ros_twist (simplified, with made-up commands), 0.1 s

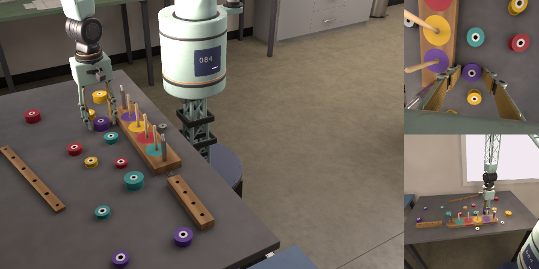R 247 -500 832, 0 0 -100, 2 -100 0, 71. Base. Camera 1492 -731 1574, -74 38 -56, 46 89 -1

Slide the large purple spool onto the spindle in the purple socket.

twist: {linear: {x: 0.000, y: 0.000, z: 0.000}, angular: {x: 0.00, y: 0.00, z: 0.00}}
gripper: {position: 0.071}
cmd_vel: {linear: {x: 0.000, y: 0.000}, angular: {z: 0.00}}
